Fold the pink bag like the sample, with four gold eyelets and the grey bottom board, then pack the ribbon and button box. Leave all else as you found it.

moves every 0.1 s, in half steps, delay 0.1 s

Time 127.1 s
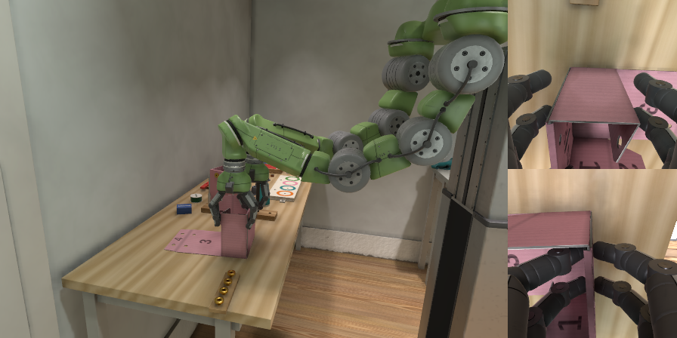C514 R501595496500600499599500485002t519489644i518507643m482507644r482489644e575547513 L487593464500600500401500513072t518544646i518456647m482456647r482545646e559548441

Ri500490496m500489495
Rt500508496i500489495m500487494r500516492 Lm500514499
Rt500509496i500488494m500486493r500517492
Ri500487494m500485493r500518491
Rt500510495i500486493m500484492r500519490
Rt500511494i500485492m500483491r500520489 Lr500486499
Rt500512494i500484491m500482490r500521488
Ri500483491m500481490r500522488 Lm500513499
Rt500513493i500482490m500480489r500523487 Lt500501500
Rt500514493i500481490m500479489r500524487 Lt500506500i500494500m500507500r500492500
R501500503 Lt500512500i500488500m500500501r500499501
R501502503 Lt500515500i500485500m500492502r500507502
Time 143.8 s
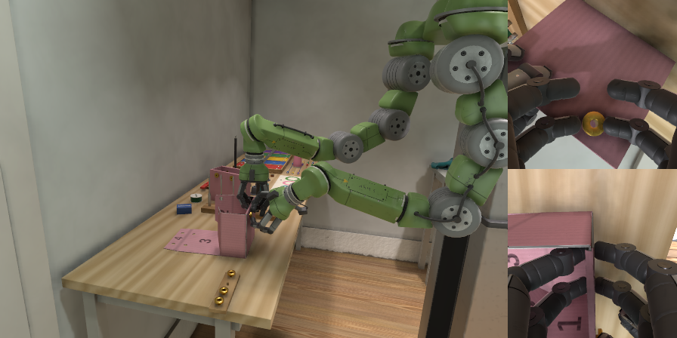C514 R501595496500600500599500485000t519491643i518507643m482507643r482491644e575547513 L502597478436563544498556417024t518521631i518480630m482481630r482519630e614567424

Lr500502501
hold
Lr500500501
L502498501
L509496499
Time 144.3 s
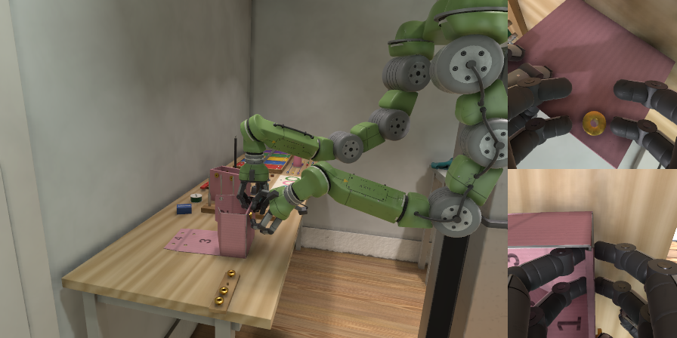C514 R501595496500600500599500485000t519491643i518507643m482507643r482491644e575547513 L502597478436563544498556417032t518524630i518476630m482475630r482524630e614567424

L518496497m500499501
L520494496m500501500
L520494496499502502500m500502500
L516492497497506501500
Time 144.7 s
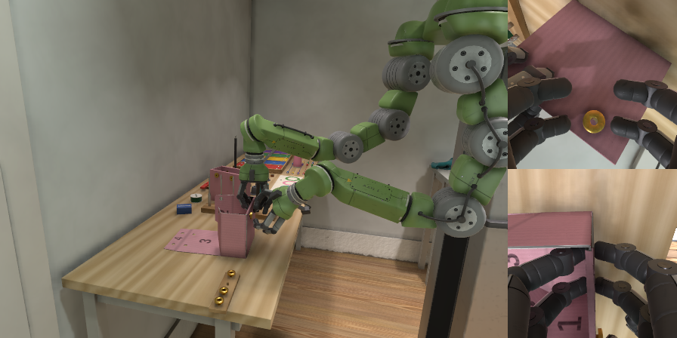C514 R501595496500600500599500485000t519491643i518507643m482507643r482491644e575547513 L505596477436563544499556417032t518524630i518476630m482474631r482524630e617566423

L511492497495512503500
L505488497492520504500
L503486497492524506500
L501484498490526505500
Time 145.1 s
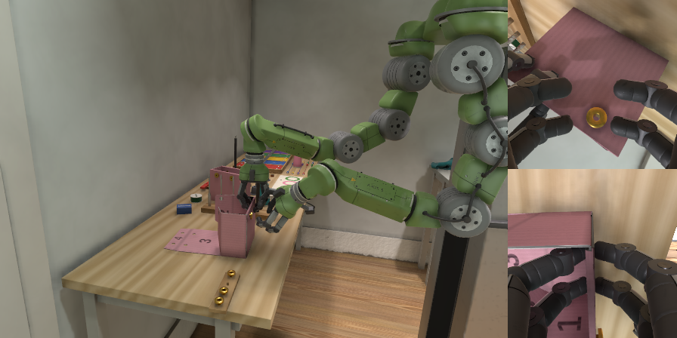C514 R501595496500600500599500485000t519491643i518507643m482507643r482491644e575547513 L507594476439563547490553416032t518524630i518476630m482476631r482524630e618566423

L500484500490528505500
L498484499490528505500
L496484499489528507500
L498484499489528507500
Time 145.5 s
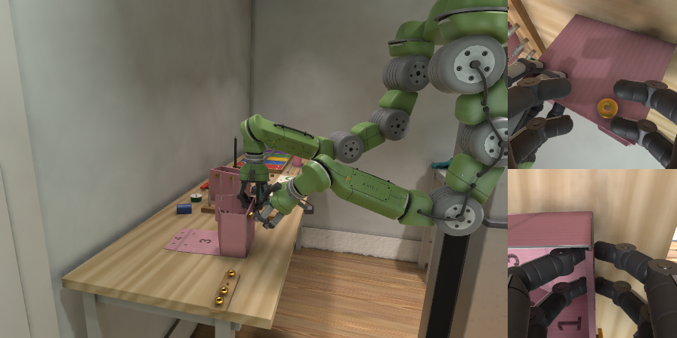C514 R501595496500600500599500485000t519491643i518507643m482507643r482491644e575547513 L507591476446565554471547416032t518524630i518476630m482476631r482524630e614566425

L498484499490528505500
Ri500484493m500480490r500526483 L497484501490528505500
L498486499490528505500
L498484499490528505500
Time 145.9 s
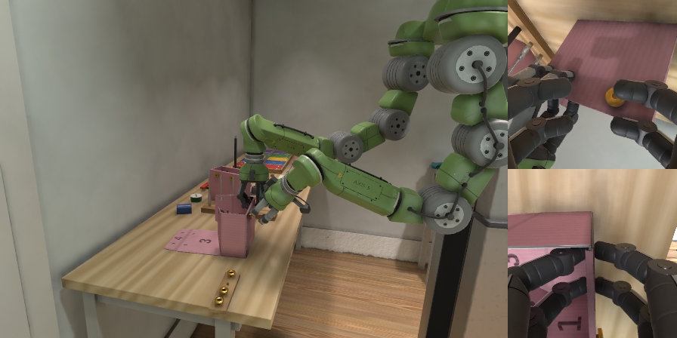C514 R501595496500600500599500485000t519491643i518507643m482507643r482491644e575547513 L506588476455567560453539421032t518524630i518476630m482476631r482524630e608566426

L498484499490528505500
L497484501489528507500
L497486501489528507500
L497488501490528505500
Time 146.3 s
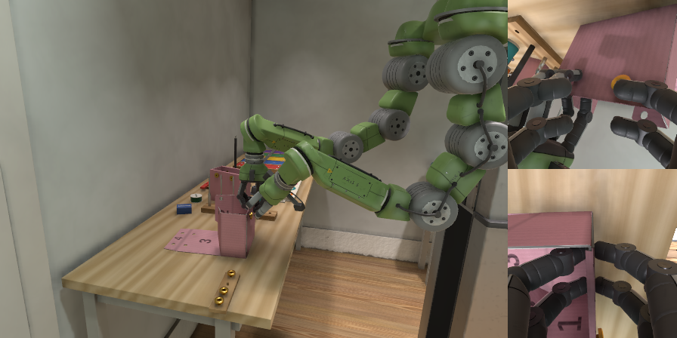C514 R501595496500600500599500485000t519491643i518507643m482507643r482491644e575547513 L506585476465569563435531430032t518524630i518476630m482476631r482524630e601565427

L496488501490528505500
L495488503490528505500
L497490503490528505500
L495492503489528507500
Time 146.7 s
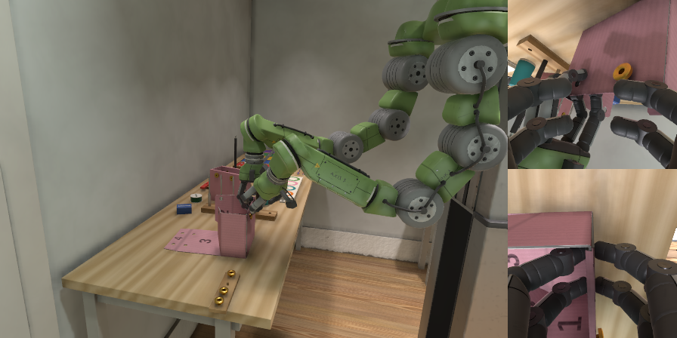C514 R501595496500600500599500485000t519491643i518507643m482507643r482491644e575547513 L505583476475573564421523443032t518524630i518476630m482476631r482524630e593563428

L495494503489528507500
L494494504490528505500
L494494506490528505500
L494498506490528505500
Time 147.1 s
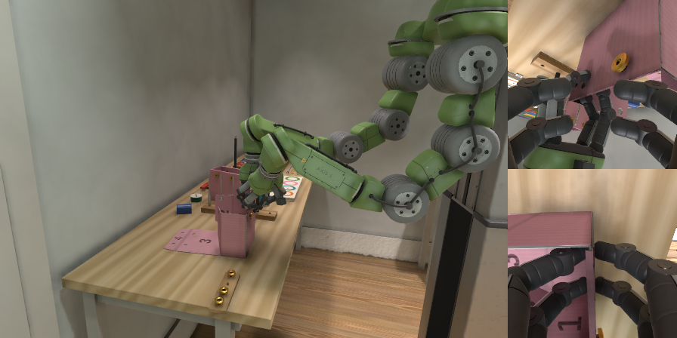C514 R501595496500600500599500485001t519491643i518507643m482507643r482491644e575547513 L504582477485576563410515459032t518524630i518476630m482476631r482524630e585561429

L494500506489528507500
L491500508489530507500
L491502510487532506500
L489504509487534506500
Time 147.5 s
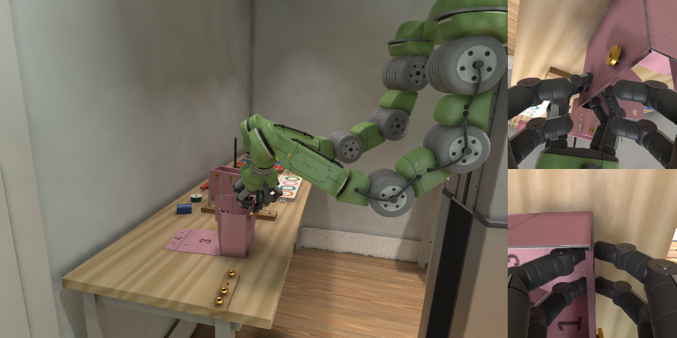C514 R501595496500600500599500485000t519491643i518507643m482507643r482491644e575547513 L502582478494580559403508479032t518524630i518476630m482476631r482524630e578558430

L489506509487534506500
L491506508491530503500
L494506506491526501500
L494508504494520500500
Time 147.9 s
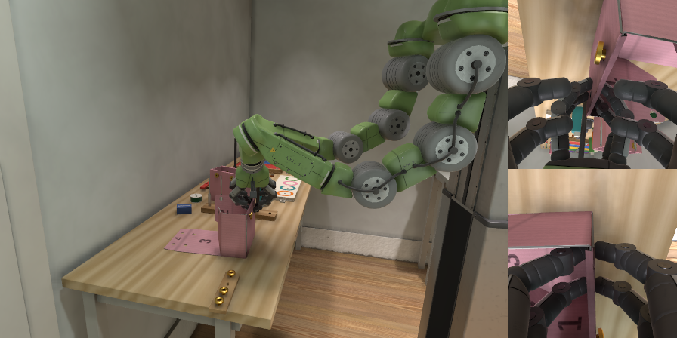C514 R501595496500600500599500485000t519491643i518507643m482507643r482491644e575547513 L500583480504585552400504502032t518524630i518476630m482476631r482524630e569554433

L497510503497514497500
L499514502501506492500
L500518500502502486500
L498524499504500482500
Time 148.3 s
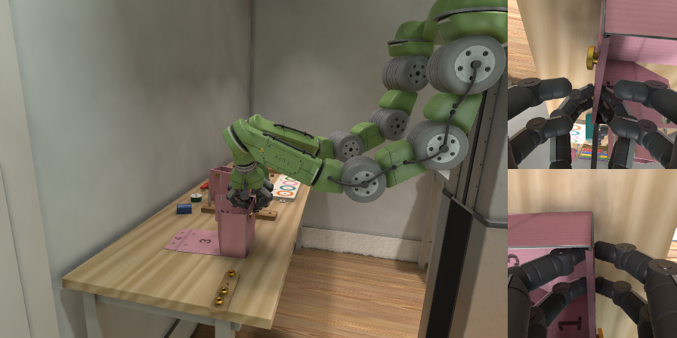C514 R501595496500600500599500485000t519491643i518507643m482507643r482491644e575547513 L499586480513586549401507513032t518524630i518476630m482476631r482524630e565551435

L498528499505498478500
L500530500507498479500
L500526500506498481500
L502516501
